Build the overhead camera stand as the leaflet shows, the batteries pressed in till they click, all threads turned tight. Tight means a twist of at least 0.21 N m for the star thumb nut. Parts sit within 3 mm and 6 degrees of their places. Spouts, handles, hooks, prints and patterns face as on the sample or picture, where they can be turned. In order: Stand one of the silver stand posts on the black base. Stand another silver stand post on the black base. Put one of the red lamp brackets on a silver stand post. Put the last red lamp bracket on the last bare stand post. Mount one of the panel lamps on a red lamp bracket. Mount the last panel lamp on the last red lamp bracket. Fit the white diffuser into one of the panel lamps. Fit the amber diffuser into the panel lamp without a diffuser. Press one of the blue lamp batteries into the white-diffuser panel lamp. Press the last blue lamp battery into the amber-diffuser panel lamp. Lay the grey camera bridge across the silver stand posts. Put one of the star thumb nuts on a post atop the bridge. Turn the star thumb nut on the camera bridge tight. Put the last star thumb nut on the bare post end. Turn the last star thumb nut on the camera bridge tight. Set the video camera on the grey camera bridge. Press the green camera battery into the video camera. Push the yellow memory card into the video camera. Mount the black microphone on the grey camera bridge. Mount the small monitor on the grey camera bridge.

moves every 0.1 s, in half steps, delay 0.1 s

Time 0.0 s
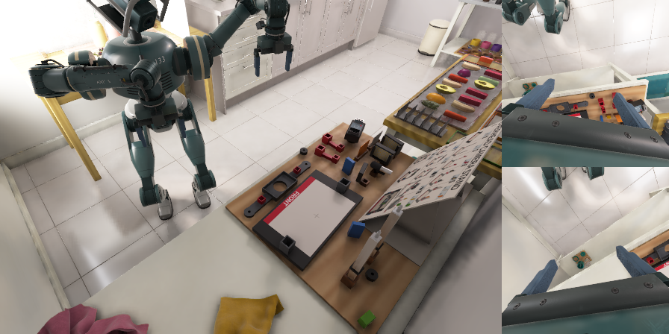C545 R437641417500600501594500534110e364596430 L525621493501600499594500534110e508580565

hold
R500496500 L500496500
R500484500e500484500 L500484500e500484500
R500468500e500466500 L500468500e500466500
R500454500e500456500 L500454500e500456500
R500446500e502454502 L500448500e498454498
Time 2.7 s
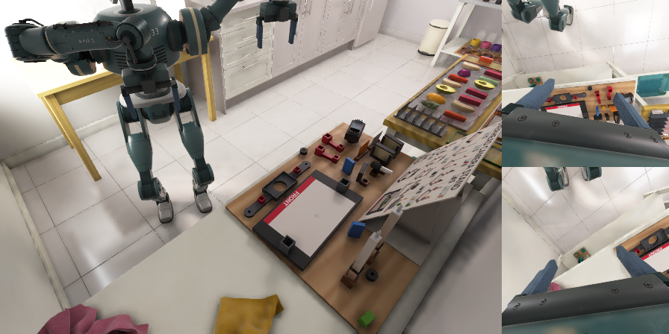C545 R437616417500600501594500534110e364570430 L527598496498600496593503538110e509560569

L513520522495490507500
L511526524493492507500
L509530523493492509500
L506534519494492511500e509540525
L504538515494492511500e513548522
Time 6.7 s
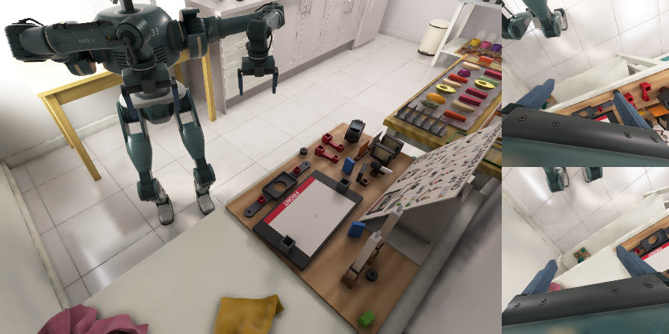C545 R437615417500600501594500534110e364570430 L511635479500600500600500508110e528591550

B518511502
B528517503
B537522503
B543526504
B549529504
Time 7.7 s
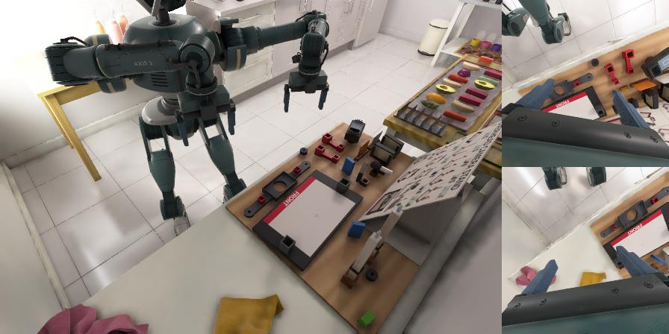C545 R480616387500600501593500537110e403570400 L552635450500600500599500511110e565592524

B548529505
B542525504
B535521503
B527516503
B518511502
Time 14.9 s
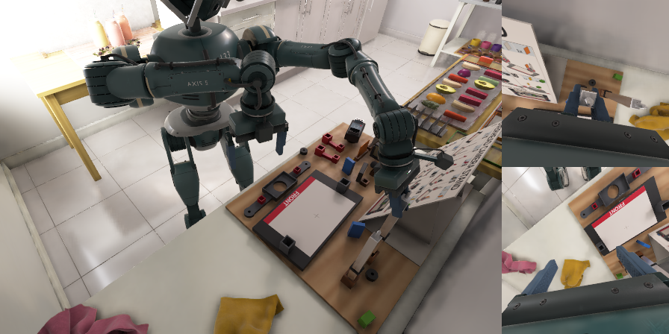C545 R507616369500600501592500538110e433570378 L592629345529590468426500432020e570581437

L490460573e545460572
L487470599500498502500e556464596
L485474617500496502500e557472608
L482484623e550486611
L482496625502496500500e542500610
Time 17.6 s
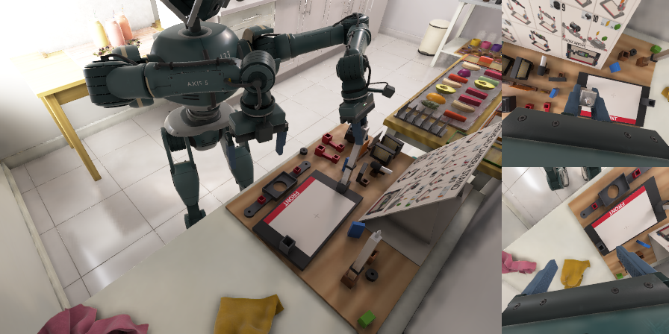C545 R507616369500600501592500538110e433570378 L587633406530591469430499428020e592585494

L500528500
L500528500
L500524500
L498518500
L500512502
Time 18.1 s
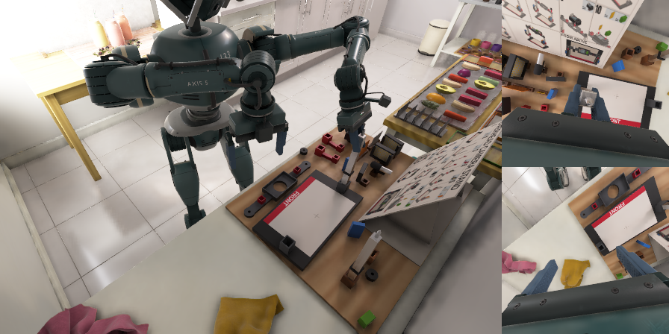C545 R507615369500600501592500538110e433570378 L587641406530591470430499428020e593587494

L500506500
L500506500
hold
hold
L500506500500500500514
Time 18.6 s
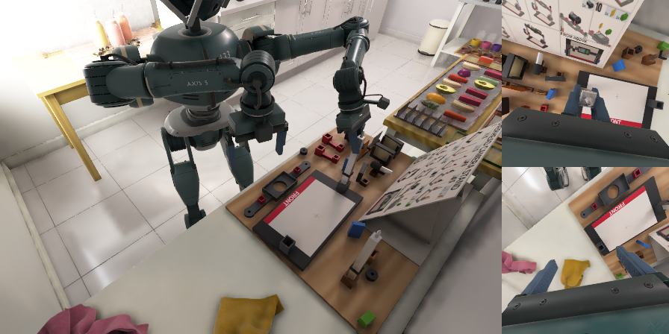C545 R507615369500600501592500538110e433570378 L587642406530590469430499428020e593587494

hold
L502506500
hold
hold
hold
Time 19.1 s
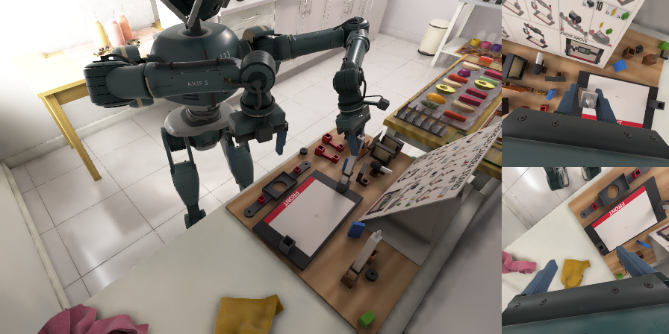C545 R507615369500600501592500538110e433570378 L587642406530590470430499428034e593588494

hold
hold
hold
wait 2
R486502500500502500500 L495488505500500500516
R470506498500504500500 L489474511
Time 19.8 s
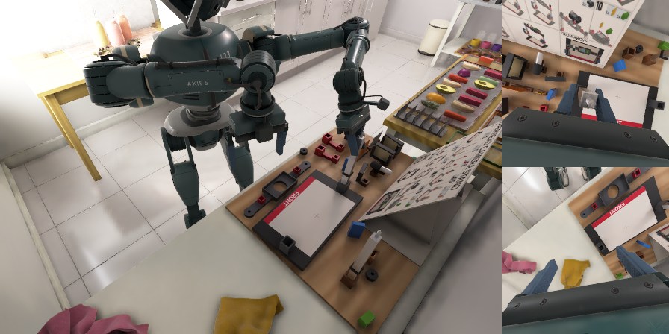C545 R507616369500600501592500538110e433570378 L587642406530590470430499428035e593588494

R442512495500508500500 L482458516
R416518493500512500500 L482448516
R396520493500516500500e395504486 L491446507
R386522493500518500500e386506493 L505450495498500498500
R386522493500518500500e385512501 L523460475496502498500
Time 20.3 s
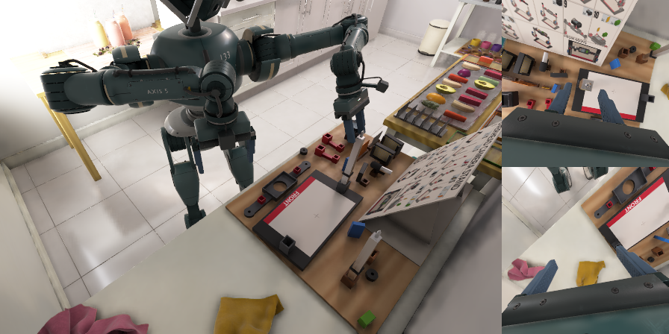C545 R482620367500600500596500526110e408572374 L584628409530590469430499429050e592585496

R384524493500518500500e386518509 L532472452495502495500
R382524491502518502500e389526516 L518486422493502493500
R380524491502518502500e390528526 L495494397491504493500
R382524491500518500500e393530534 L475504384491504491500
R382524493500518500500e396536543 L463510380491502491500
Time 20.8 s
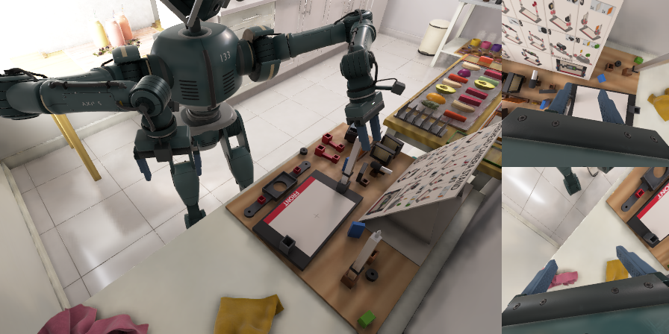C545 R454626366500600500599500511110e383577378 L587624390534587463428498430050e591579484

R382524493500518502500e401542550 L455514379491502493500
R384524491502516502500e412542555 L453516383491504493500
R388522494502516502500 L453516383491504493500
R394520494500516502500 L453516383491504493500
R410518494500514500500 L454516387491502493500
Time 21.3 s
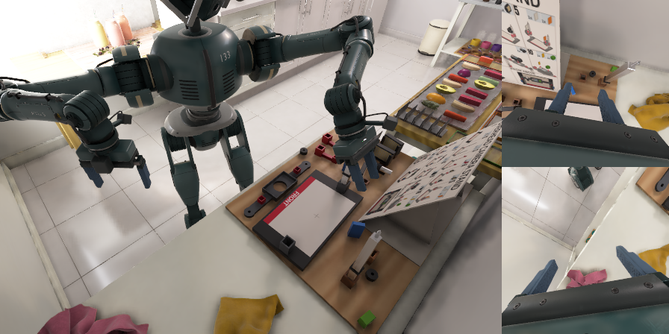C545 R422633364500600500600500495110e356588393 L575628358539581456427499432050e580575454

R430514495500510500500 L458516392493502493500
R454510496500506502500 L473522412495502495500
R472506498500504502500 L489528432495502495500
R488502500 L501526458
L507520479
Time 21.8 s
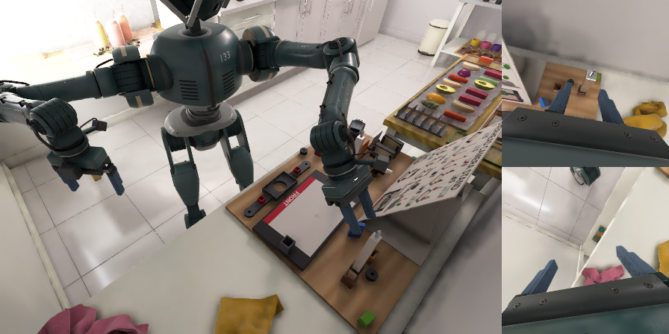C545 R407636363500600500599500488110e346596404 L569634333543577452426500433050e564582431

L505510491
hold
hold
hold
hold
L505510495
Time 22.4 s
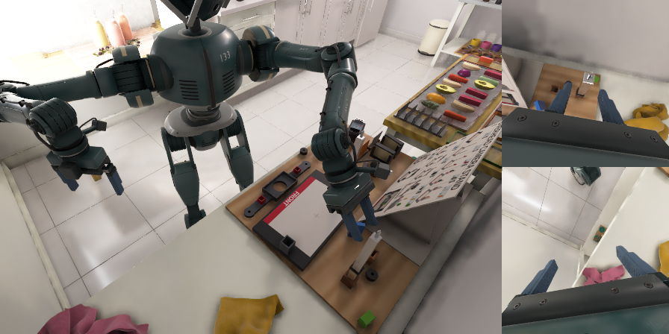C545 R407636363500600500599500488110e346596404 L569636332543576452426499433050e564583430

L510518487
L512524481
L512524481
L512526483
L512524485498500500500
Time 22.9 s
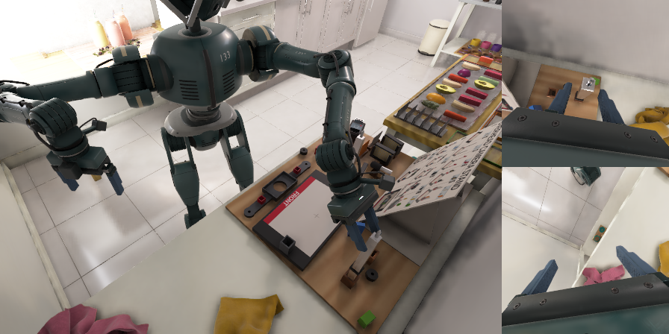C545 R407636363500600500599500488110e346596403 L572641328543576452426499433050e562588428

L512520487
L509514491
L505508495
hold
hold
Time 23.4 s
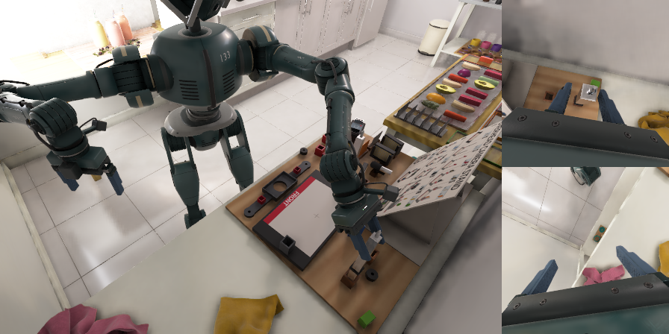C545 R407636363500600500599500488110e346596403 L575645326543576451426499433050e560592426

hold
L500500500500500500466
hold
hold
hold
hold
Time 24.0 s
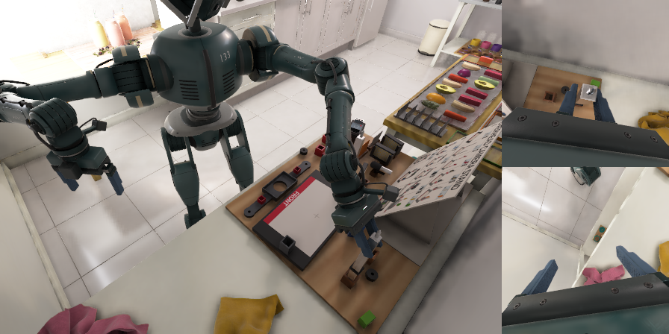C545 R407636363500600500599500488110e346596403 L574645326543576451426499433025e560592426

hold
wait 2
L500486500
L500470500e498480502
L500452500
L498444500
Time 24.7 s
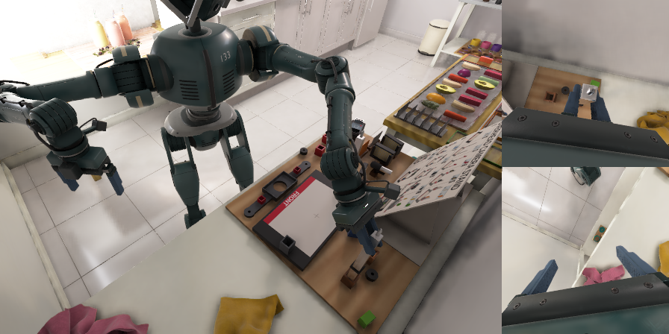C545 R407636363500600500599500488110e346596403 L575641326543576451426499433020e560588426

L496436501
L489436507
L465452520500498500500
L439476534500496500500e504462517
L415488549500496500500e502458516
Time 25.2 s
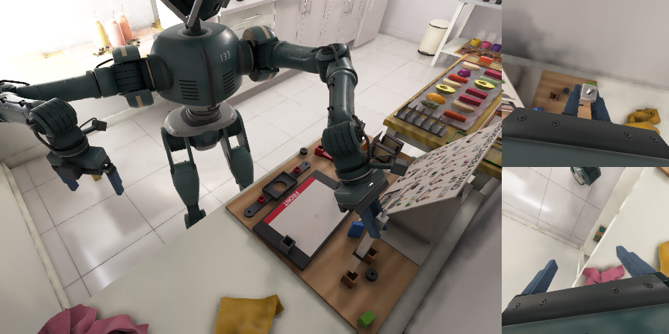C545 R407636363500600500599500488110e346596403 L571627328543576451426499433020e560582428

L400494558502494500500e496464514
L393498561502494500500e487468504
L394498559500494500500e480468501
L408500553500494500500e476476497
L428504541e479486493
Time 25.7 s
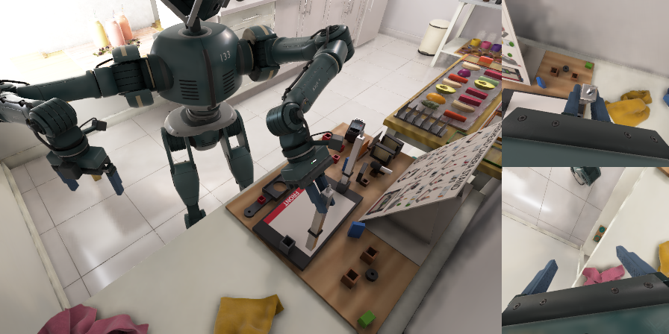C545 R407636363500600500599500488110e346596403 L544625343545576453429499430020e558572431

L454512524502498502500e485496492
L478516511
L491514505
hold
hold
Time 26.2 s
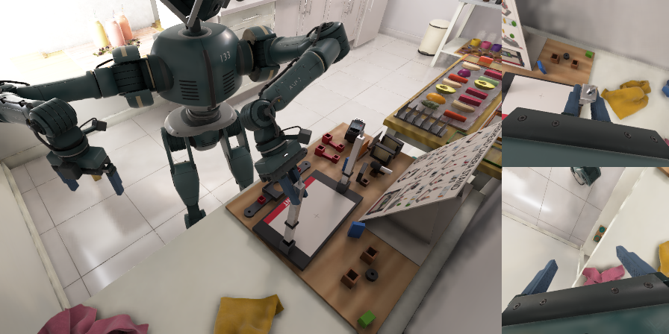C545 R407636363500600500599500488110e346596403 L533628349546577455431499428020e555571430

hold
hold
L500502500502500500500
L500506500
L498510500502498500500
L498510500
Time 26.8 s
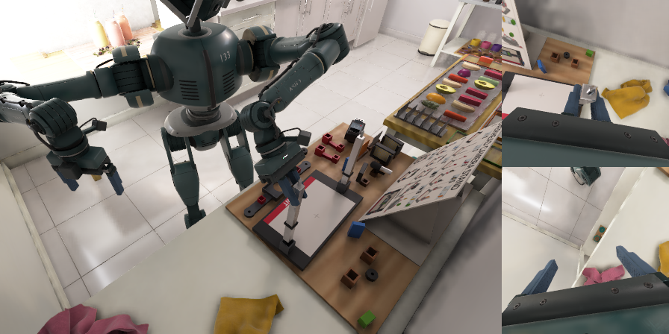C545 R407636363500600500599500488110e346596403 L533629349545577456431500428020e555571429

L500510502
L500512502
L500516500
L500524500
L500536500
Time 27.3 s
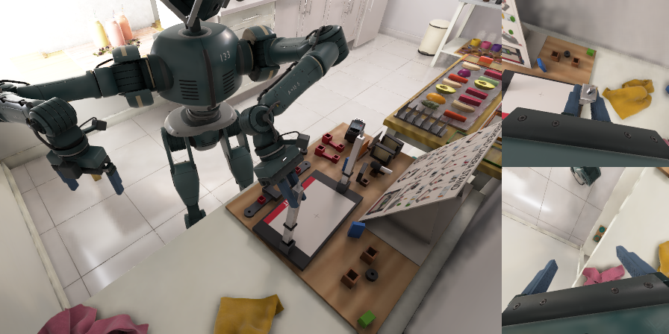C545 R407635363500600500599500488110e346596403 L533631349546577456431500427020e554572428

L500548500
L500552500
L498550500503502504500
L498544500
L500542500
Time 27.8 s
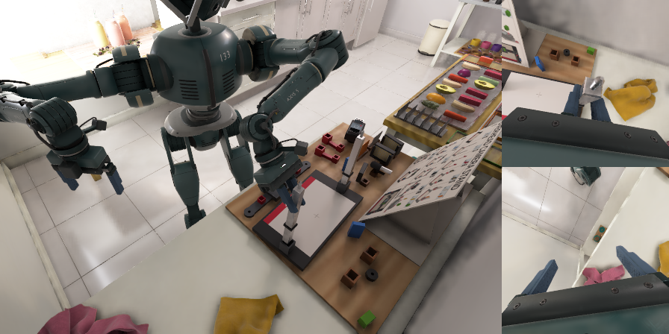C545 R407636363500600500599500488110e346596403 L533637349546577456431500428020e555576427

L498534500
hold
hold
hold
L498512502
L500502502
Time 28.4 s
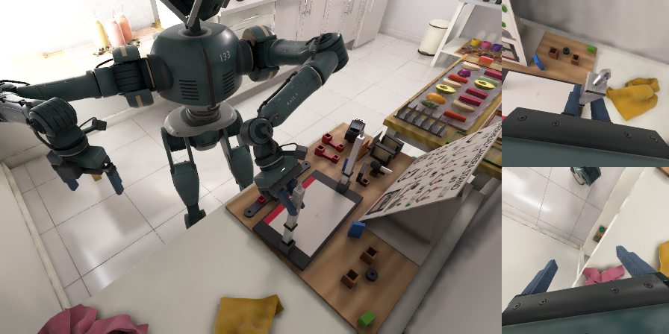C545 R407636363500600500599500488110e346596403 L533639349546577456431500428020e555576427

R500500498 L500494500500500500500
L498486500496500498500e496486503
L498484500495500495500
L500490500495500495500
L500496500
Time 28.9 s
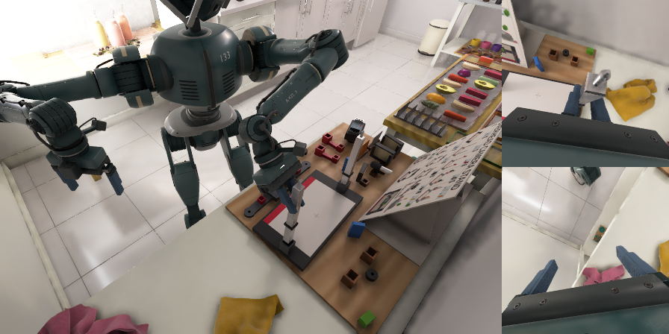C545 R407635363500600500599500488110e346596403 L533636349548575454431499428020e554574428

L500498500
L500498500
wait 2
L500504500
L500508500
L500512500
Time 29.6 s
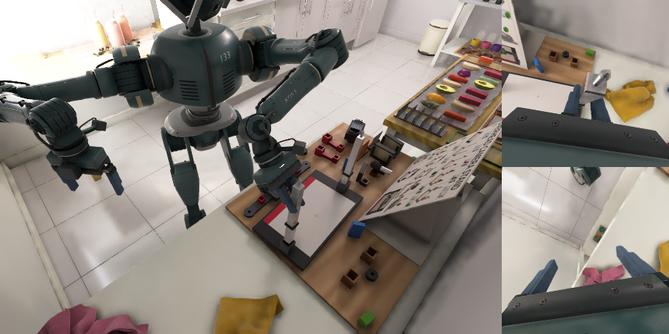C545 R407636363500600500599500488110e346596403 L533636349548574453431499428020e554574427

L500514500
L498516500
L498520500
L500524500
L502528500
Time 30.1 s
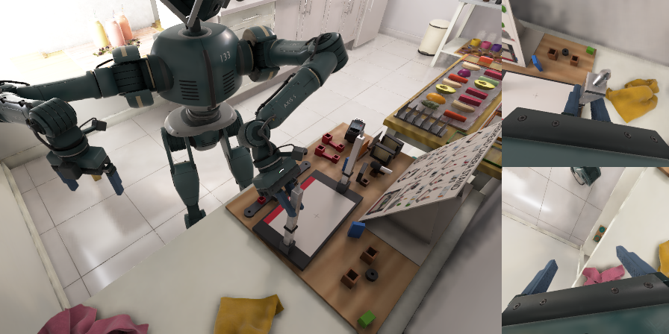C545 R407636363500600500599500488110e346596403 L533641349548575453431499428020e554576426

L500528502
L500526500
L500520500
L500512500
L500506500
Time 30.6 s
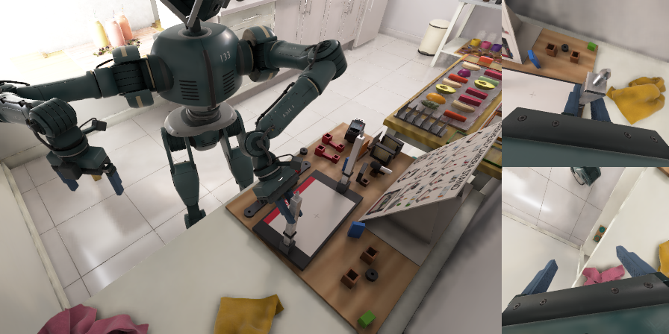C545 R407636363500600500599500488110e346596403 L533648349548574453431499428020e554580425

hold
hold
L500502500500502500514
hold
L500502500500500500500
L500500500
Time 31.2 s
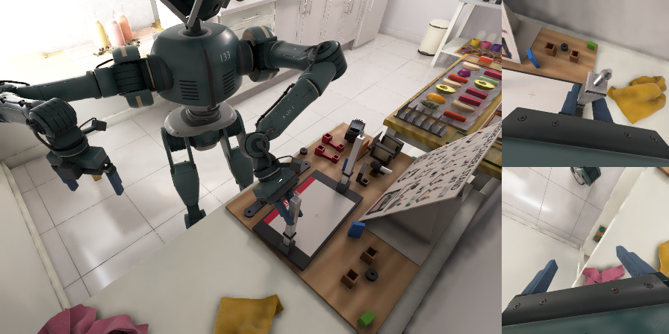C545 R407636363500600500599500488110e346596403 L533649349548574453430499428029e554581425

hold
hold
hold
hold
hold
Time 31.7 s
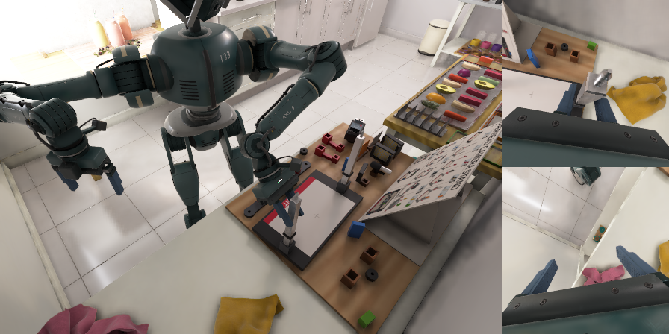C545 R407636363500600500599500488110e346596403 L533649349548574453430499428034e554581425

hold
hold
hold
hold
hold
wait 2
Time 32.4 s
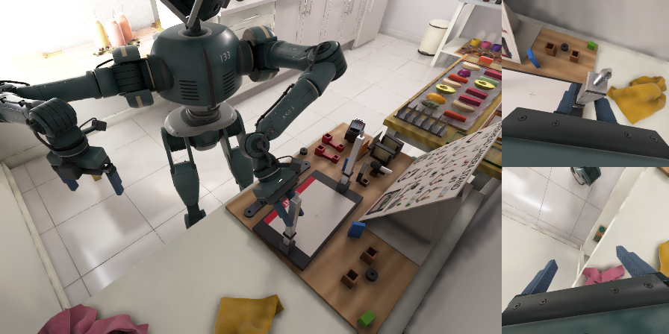C545 R407636363500600500599500488110e346596403 L533649349548574453430499428034e554581425

L493490507500500500513
L486478514
L479466521e495470507
L474460529
L479460536504498502500
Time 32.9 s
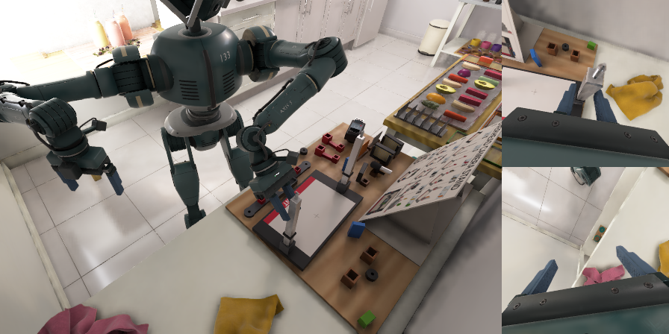C545 R407636363500600500599500488110e346596403 L530644351548574453430499428034e554577426

L492466543507498507500
L520478561512500514500
L546490581518498520500
L562496595521498527500
L566496601524498529500e590504598
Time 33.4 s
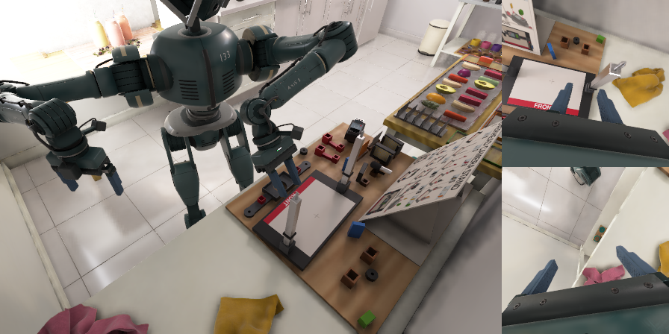C545 R407636363500600500599500488110e346596404 L532637367540582460431499427047e564571436

L567494605527496528500e581508605
L565496605527496528500e573520608
L569496608526498530500e566532613
L569496608526498530500e554536614
L567502604527498528500e540540608
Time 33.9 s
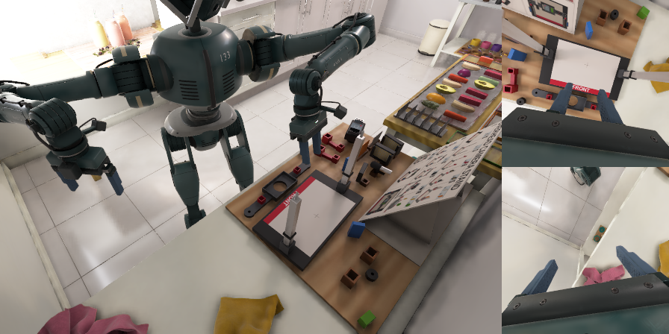C545 R407636363500600500599500488110e346596404 L550635395516597481433496426047e586576465

L569512602525498525500e529544603
L572530596523496523500
L573546590521496521500
L570564580518498516500
L568578569515500512500
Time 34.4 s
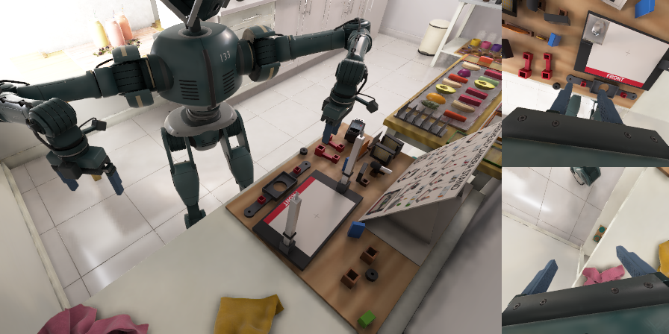C545 R407636363500600500599500488110e346596404 L568641422492600502436496423047e593589492

L565586561511500509500
L562588554509498509500
L560588552509498507500
L552580547509500507500
L538572537505500505500
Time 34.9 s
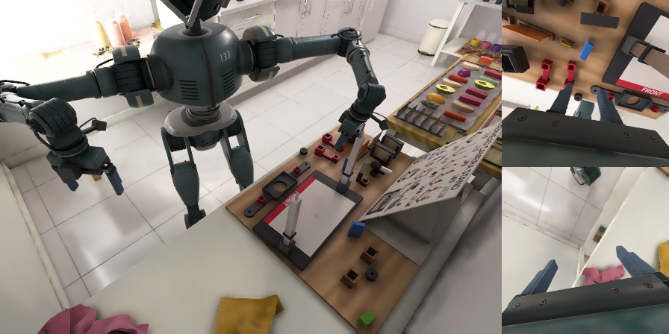C545 R407636363500600500599500488110e346596404 L586664438482598512437498423047e593600506

L521562527504500502500
L506544515
L499528506
L498514502
L500504502
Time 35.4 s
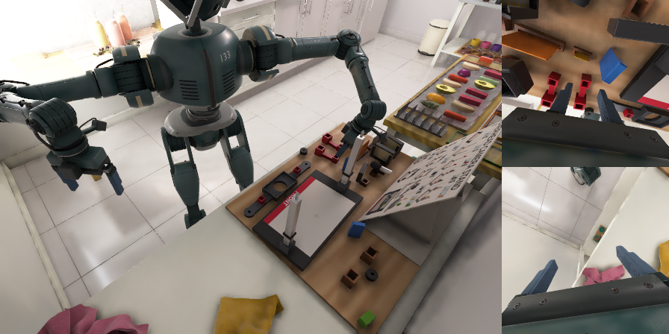C545 R407636363500600500599500488110e346596403 L591679445479597515437499423047e593602507

hold
hold
hold
L498510502
L493522505500498500500
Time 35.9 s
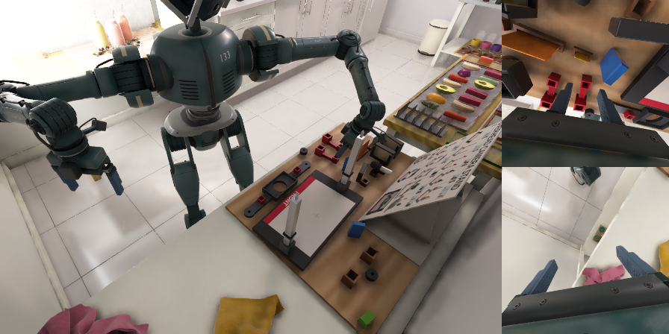C545 R407636363500600500599500488110e346596403 L591679445480597515437499423047e593602507

L491530505
L493534505
L493534505
L493532507
L495526505
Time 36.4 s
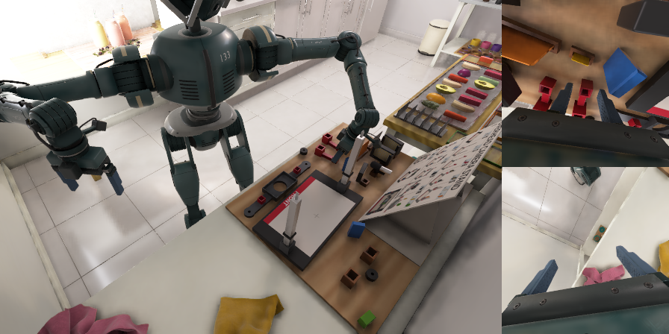C545 R407636363500600500599500488110e346596403 L589688447479597515437499422047e593603506

L498520504
hold
hold
L500500500
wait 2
L500500500502500500465
hold
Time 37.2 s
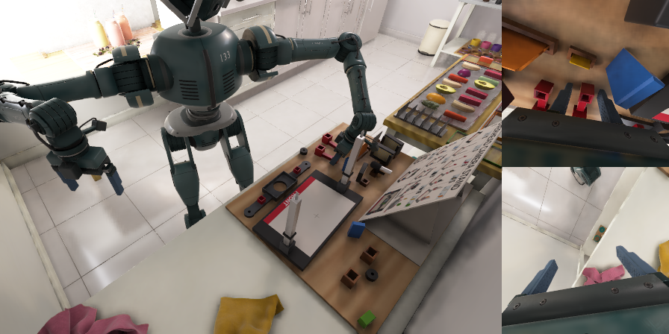C545 R407636363500600500599500488110e346596403 L589691447480597515437499422047e593604505

hold
hold
hold
hold
hold
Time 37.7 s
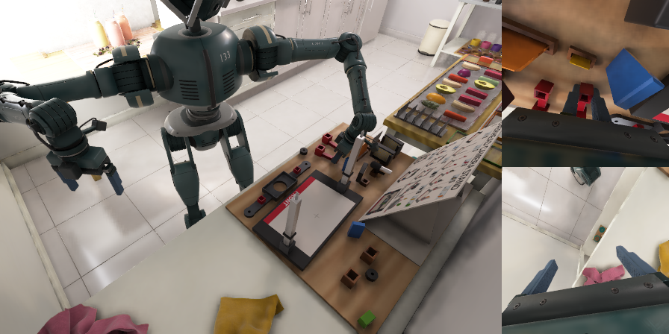C545 R407636363500600500599500488110e346596403 L589691447479597516437499422022e593604504

hold
L500486500
L498470500
L496450498498496498500
L491436493501490496500
L473434478503470492500
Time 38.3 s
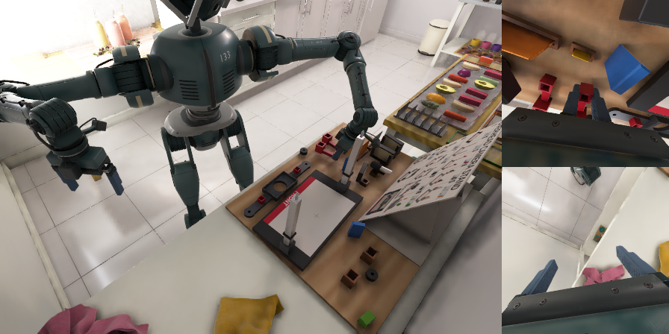C545 R407636363500600500599500488110e346596403 L588683447480597515439500421021e592603509

L454438464504446486500
L439436454504428482500
L430434449505418480500
L428434446502414482500
L427434444500412484500
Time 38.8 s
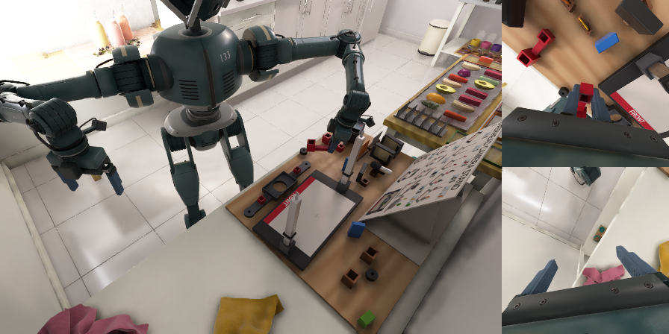C545 R407636363500600500599500488110e346596403 L576667437487599510486508401021e593601505

L429434442498412486500
L431436439496412485500e503458428
L434436433494412487500e495448415
L439438426493412489500e488448408
L444438416491410493500e478446404
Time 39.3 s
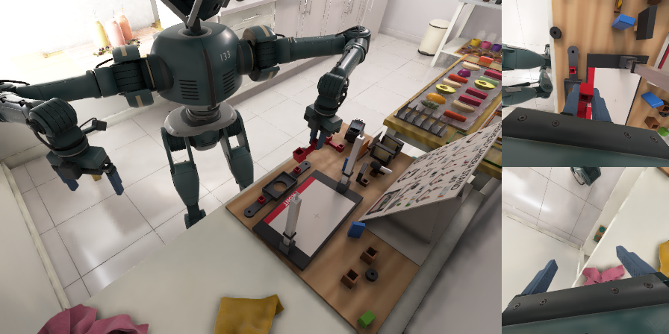C545 R407636363500600500599500488110e346596403 L556649421497600500563502423021e594591486

L449440409489412493500
L452442405487414494500
L455442399484416496500
L457442398482416498500e442452416
L459444398480416497500e433450423
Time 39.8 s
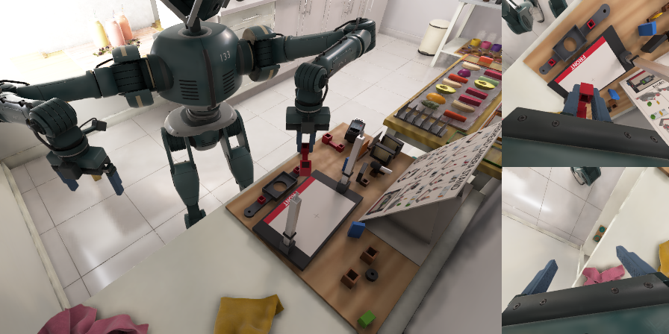C545 R407636363500600500599500488110e346596403 L542632396507599492600493495021e584577459

L461446400480420499500e431458428
L463448409480426499500e432466437
L470460423482438502500e440476450
L477474443486454502500e452486464
L489492464490472501500
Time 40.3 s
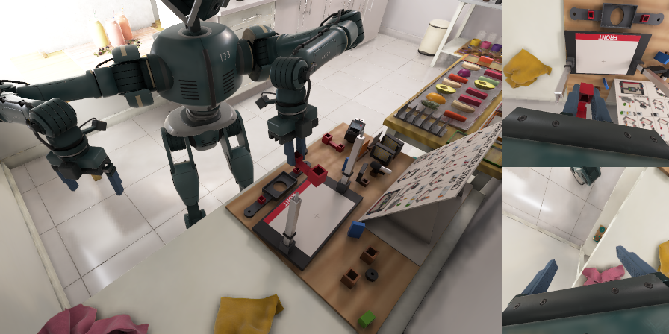C545 R407636363500600500599500488110e346596403 L532618370516597484579497561021e565567440

L496508481494486499500
L499510492
hold
hold
hold
